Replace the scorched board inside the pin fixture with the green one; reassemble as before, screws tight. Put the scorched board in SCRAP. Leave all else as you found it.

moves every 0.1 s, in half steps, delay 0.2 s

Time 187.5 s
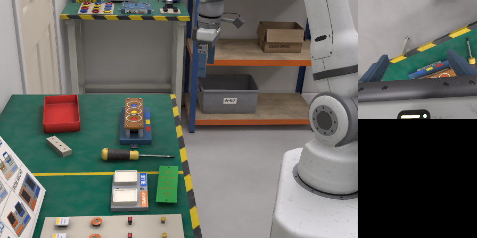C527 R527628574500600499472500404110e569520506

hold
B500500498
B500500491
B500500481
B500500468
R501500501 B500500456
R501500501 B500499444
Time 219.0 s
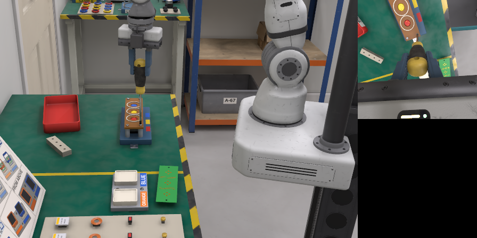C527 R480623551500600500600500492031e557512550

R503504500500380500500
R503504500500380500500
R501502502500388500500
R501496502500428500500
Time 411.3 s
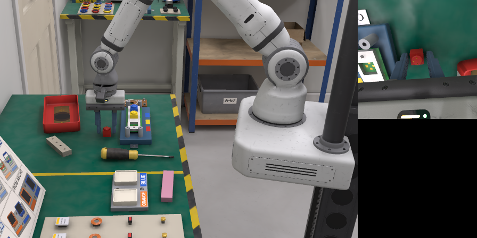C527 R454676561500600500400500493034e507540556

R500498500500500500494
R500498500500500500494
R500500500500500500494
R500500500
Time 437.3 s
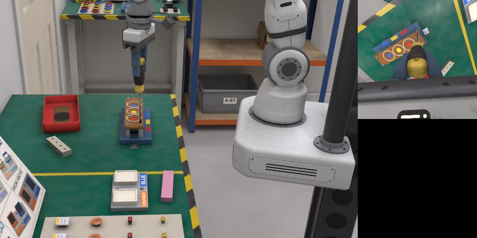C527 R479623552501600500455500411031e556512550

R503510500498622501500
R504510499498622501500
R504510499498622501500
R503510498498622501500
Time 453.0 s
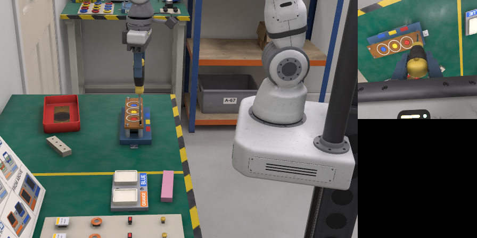C527 R479624552500600500477500403031e556512550

R501506502498620501500
R501506502498620501500
R503506500498620501500
R503506500498618501500
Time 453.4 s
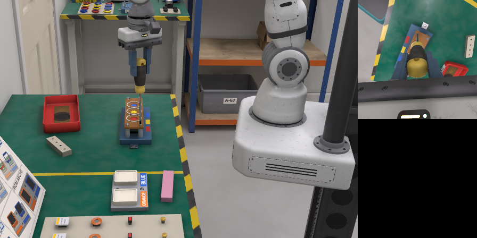C527 R479624552501600500411501454031e556512550

R502506499498618501500
R502506499498620501500
R502506496500620503500
R502506496500620503500
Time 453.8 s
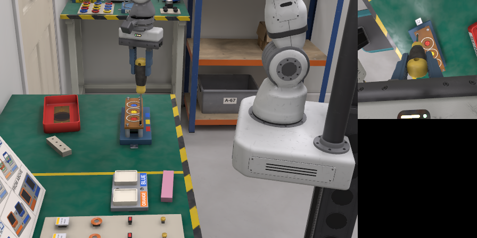C527 R480624552501600500407501537031e557512550

R500504497498612501500
R499498498498572501500
R497492500500520500500
R498488501501458502500
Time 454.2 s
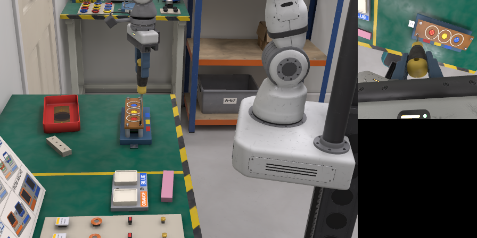C527 R481624552500600500466500594031e558512550

R500492503501410502500
R500498503500388500500
R497500502500384500500
R496500501500384500500
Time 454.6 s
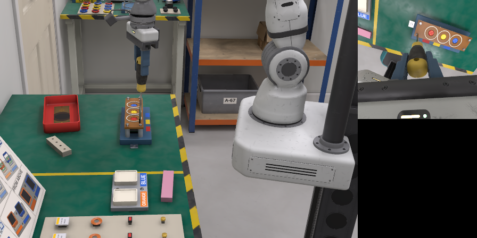C527 R481622552500600500446500584031e559511550

R497498502500384500500
R496500501502384499500
R497500500502384499500
R499500498500384500500
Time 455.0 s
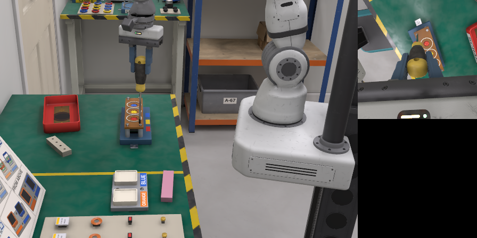C527 R480622552500600499401500515031e558512550

R499498498500384500500
R497500500501382502500
R498500497501382502500
R499500496500384500500
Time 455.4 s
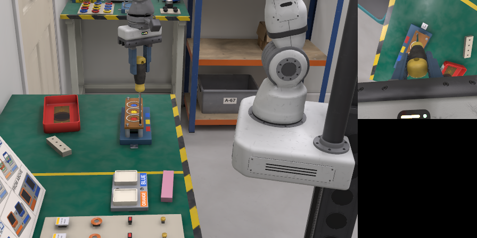C527 R479622552500600500424500435031e557512550

R499498496502384499500
R499500496502384499500
R502500496500382500500
R503498498500382500500
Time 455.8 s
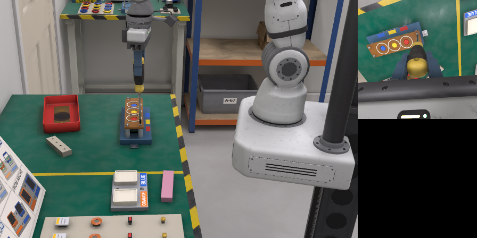C527 R479623551500600500500500400031e557512550

R502498499501384502500
R503500498501384502500
R503500498500384500500
R504502499502384499500
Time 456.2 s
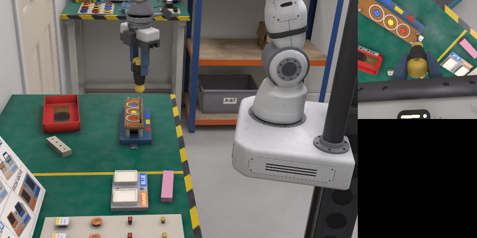C527 R479623551500600500576500435031e557512550

R503504500502390499500
R503508500500430500500
R501510502
R500508500500496500500
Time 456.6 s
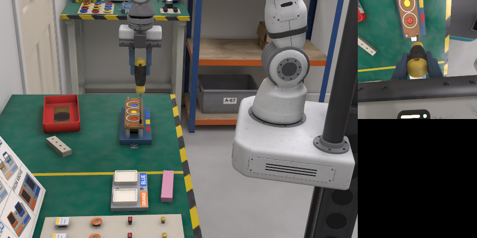C527 R480623550500600500599500513031e557512550

hold
hold
hold
R498506501500548500500
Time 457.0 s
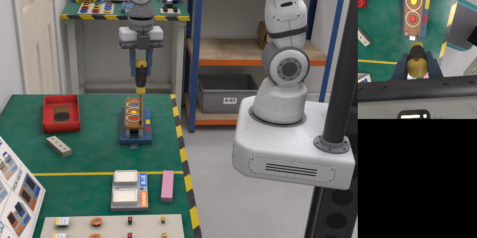C527 R480624550500600500597500524031e557512550

R497506500500596500500
R496506501500618500500
R497506502498620501500
R497506502498618501500
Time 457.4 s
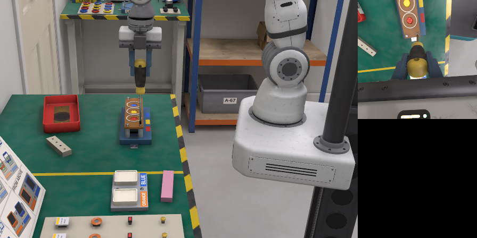C527 R480624550500600500600500491031e557512550

R497506502498618501500
R497506502500620500500
R498506504498620501500
R500506503498618501500
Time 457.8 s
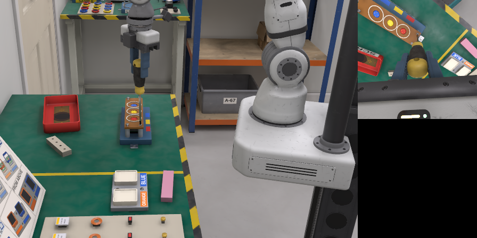C527 R479624551500600500559500419031e556512550

R500506503498618501500
R500506503498620501500
R500506503498620501500
R501506502498620501500
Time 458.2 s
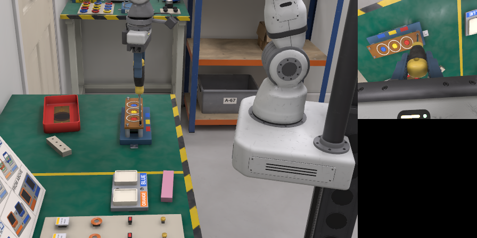C527 R479624552500600500477500403031e556512550

R501506502498618501500
R503506500498618501500
R503506500498620501500
R502506499498620501500
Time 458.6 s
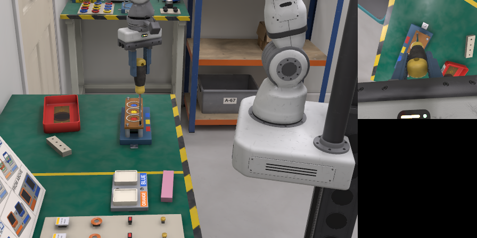C527 R479624552501600500411501454031e556512550

R502508499498620501500
R502508499498620501500
R502508499500620503500
R500508497500618503500
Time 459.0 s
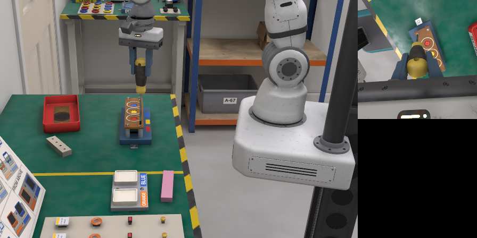C527 R480624552501600500407501538031e557512550

R500506497500610503500
R499500498500572500500
R497492500500522500500
R498490501501458502500
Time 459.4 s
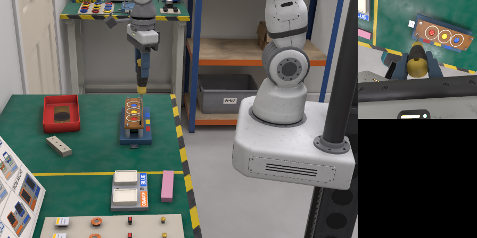C527 R481624551500600500466500594031e558512550

R500492503501410502500
R500496503500388500500
R495498504500384500500
R497500502500384500500
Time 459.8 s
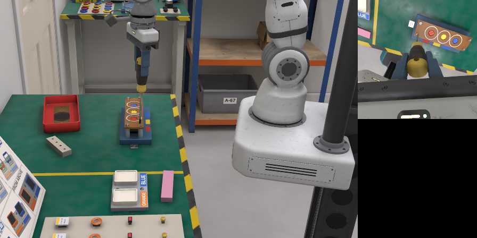C527 R481623552500600500446500584031e558512550

R497500500500384500500
R497500500502384499500
R497500500502384499500
R497500500500384500500
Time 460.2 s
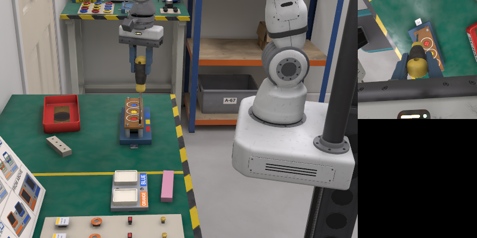C527 R480623552500600499401500515031e558512550

R497500500500382500500
R498498497500382500500
R498498497500384500500
R499500496501384502500
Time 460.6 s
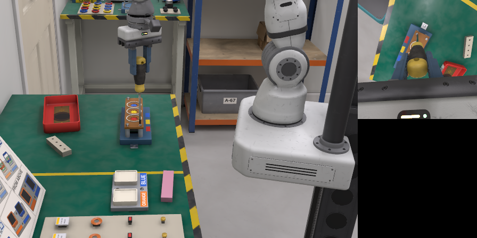C527 R479623552500600500424500435031e557512550

R500500497501384502500
R500500497502384499500
R500500497502382499500
R502500496500382500500
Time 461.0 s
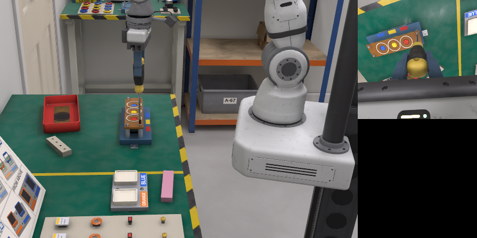C527 R479623551500600500500500400031e557512550

R503498498500384500500
R503498498501384502500
R503500498501384502500
R504502499500384500500
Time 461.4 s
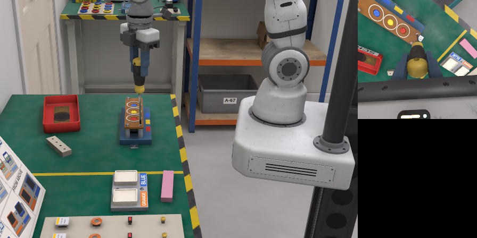C527 R479623551500600500576500435031e557512550

R503504500502390499500
R501508502502430499500
R502512499500474500500
hold
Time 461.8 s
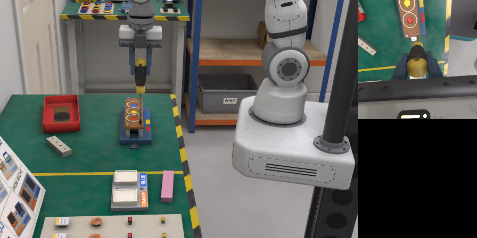C527 R480623550500600500599500513031e557512550

hold
hold
R498506501500546500500
R497506500500590500500
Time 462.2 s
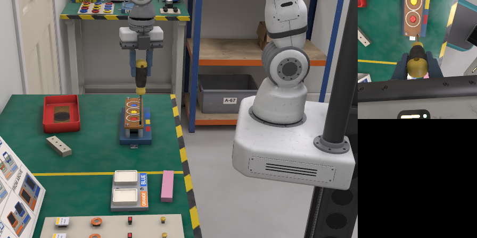C527 R480624550500600500597500524031e557512550

R496506501500608500500
R497506502500610500500
R497506502498612501500
R497506502498608501500
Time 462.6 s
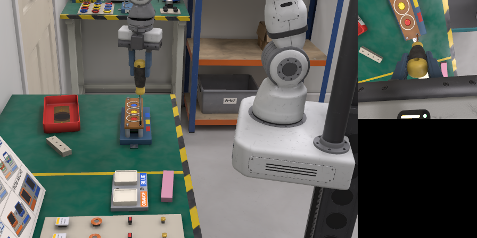C527 R480624550500600501597500474031e556512550

R498506501498594501500
R498506501498580501500
R498506501498574501500
R498506501497572500500
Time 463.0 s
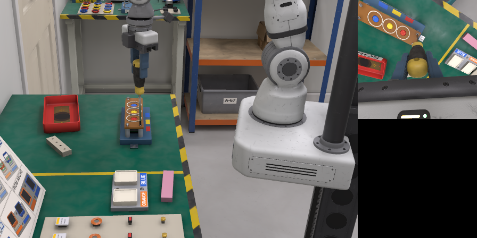C527 R479624551500600501553500415031e556512550

R498506501498572501500
R500506500498568501500
R500506500498554501500
R500506500498538501500
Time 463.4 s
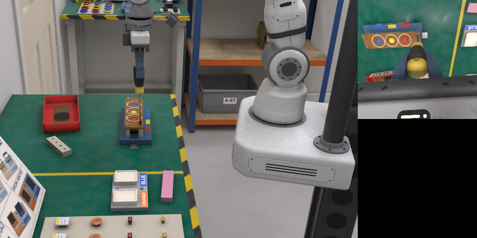C527 R479624551500600501505501400031e556512550

R500506500498530501500
R500506500498528501500
R500500500500500500500
hold
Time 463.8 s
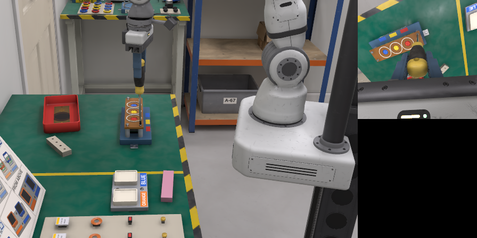C527 R479624551500600501476501403031e556512550

hold
hold
hold
R500498500
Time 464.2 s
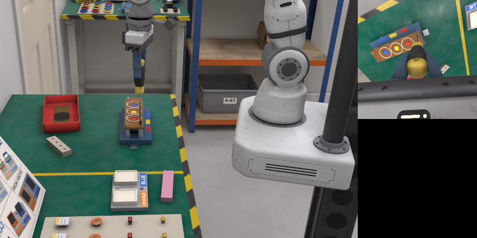C527 R479624551500600501477501403031e556512550

R500492500
R500482503500498500500
R500474513500480500500
R499472528500456500500
R497482550500424500500
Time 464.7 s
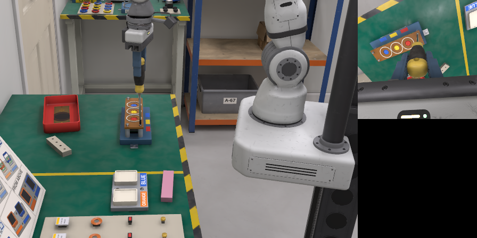C527 R479622552500600501477501403031e557512550

R497494567502400499500
R498500574503388500500
R498500574501384502500
R498500574500382500500
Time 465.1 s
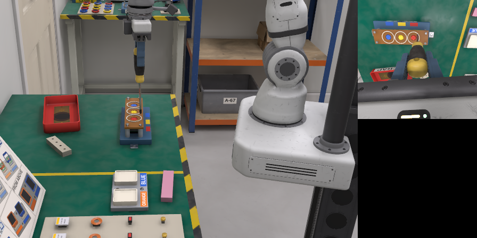C527 R479619561500600500528500404031e558512552

R496500575502382499500
R495500574503384500500
R498498574503384500500
R499498573503382500500
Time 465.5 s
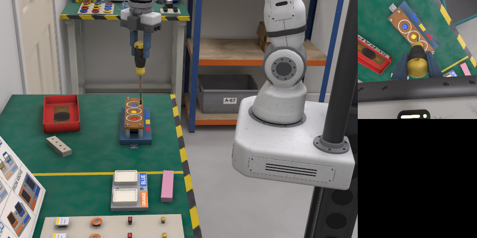C527 R478619577500600499591500458031e556512556

R498500571502384499500
R498508554502392499500
R498512534501404502500
R500510513501440502500
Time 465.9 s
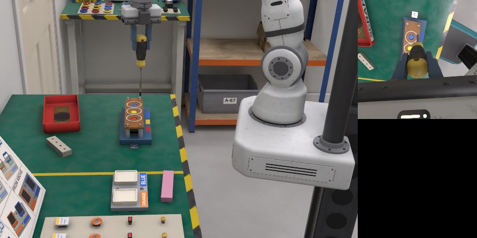C527 R478619593500600500591500541031e552514561

hold
R500500500
R500498500500500500500
hold
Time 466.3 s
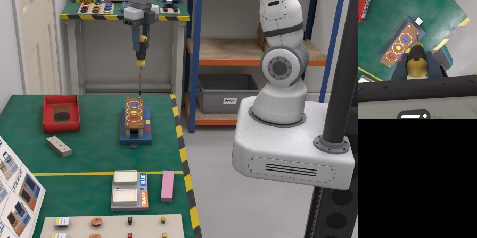C527 R477621597500600500564500577031e551514563

R500500500
R500506500
R498512501
R498514501
R500512500500508500500
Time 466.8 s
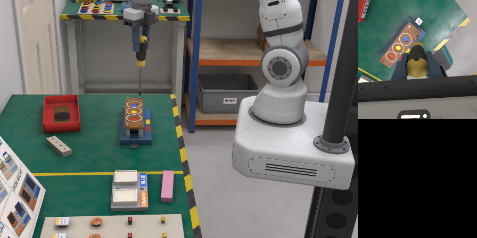C527 R477622597500600500564500577031e550514563

R499506498500548500500
R498502497500594500500
R496502498500616500500
R497502500498620501500
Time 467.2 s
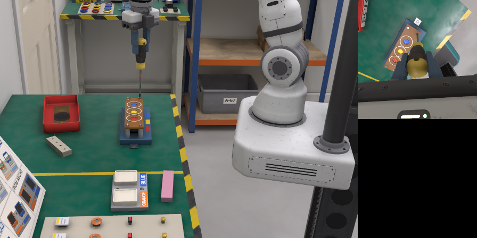C527 R477623597500600500580500560031e549515563

R497502500498622501500
R496502501498622501500
R496502501498622501500
R497502502498622501500
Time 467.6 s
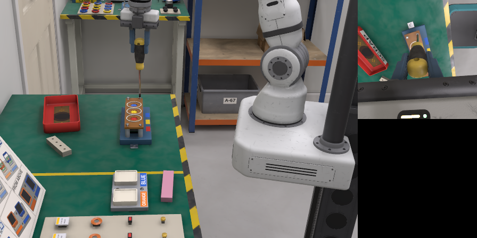C527 R476623597500600500597500476031e549515563

R498502501498622501500
R500502503498620501500
R500502503498620501500
R500502503498622501500
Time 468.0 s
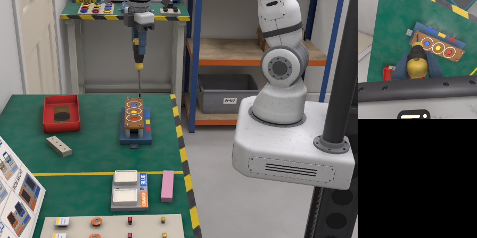C527 R476624598500600501542500409031e548515564

R500502503498622501500
R500502503498622501500
R502502503498622501500
R502502503498622501500
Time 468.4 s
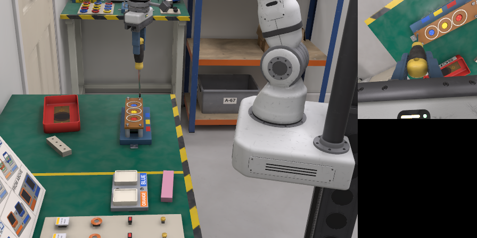C527 R476624598500600501456501410031e548515564

R503502500500622503500
R503502500500620503500
R503502500498620501500
R502502499498622501500
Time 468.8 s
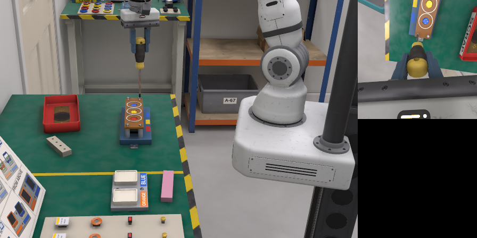C527 R476624599500600500402500478031e548515564

R502500499500622500500
R502500496501622502500
R502500496500622503500
R500500497500620503500
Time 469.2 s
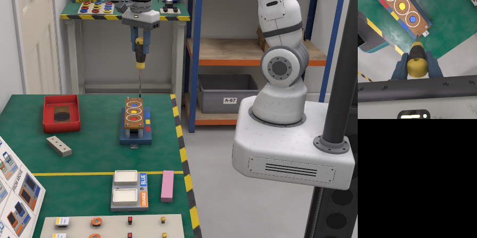C527 R477624599501600500422500562031e548515564

R500500497498620501500
R499500498498612501500
R500494497500572500500
R500486500500520500500
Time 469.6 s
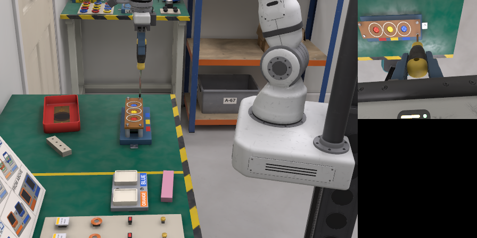C527 R477624598500600500498500600031e549515564

R500486500500456500500
R500492503500410500500
R500498503500388500500
R500500503500384500500
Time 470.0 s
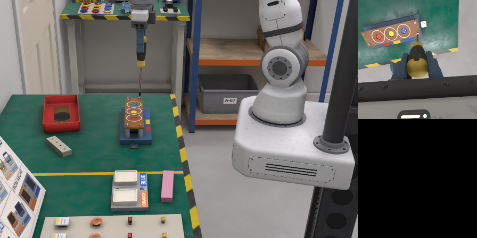C527 R477622598500600500496500600031e550515563

R500500503500384500500
R498500504502384499500
R497500502502384499500
R496498501500384500500
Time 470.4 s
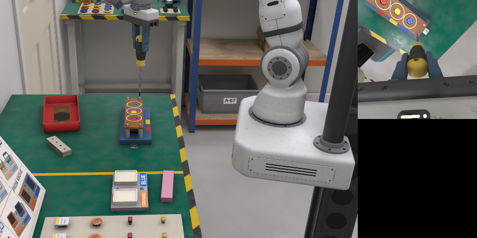C527 R477622599500600500422500563031e550515563

R497498500500382500500
R497500500500382500500
R497500500500384500500
R497500500500384500500
